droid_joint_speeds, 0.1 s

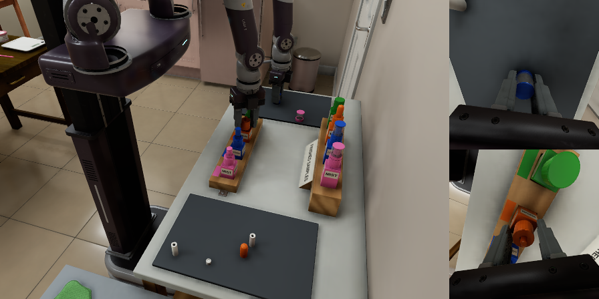R joints -39 40 45 79 1 16 93, 350 46 77, -1 0 -100, 82 57 -1, 42. L joints 23 61 23 88 0 8 -33, 407 336 23, 0 0 -100, 18 98 0, 27. Torso joints 884. Base. Camera 524 -780 646, -22 75 -62, 96 29 1

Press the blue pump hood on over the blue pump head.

[0.01, -0.27, -0.03, 0.19, -0.01, 0.11, 0.00, 0.56, -0.01, -0.06, 0.00, 0.04, 0.00, 0.02, 0.01, 0.81, 0.000, 0.000, 0.000, 0.00]
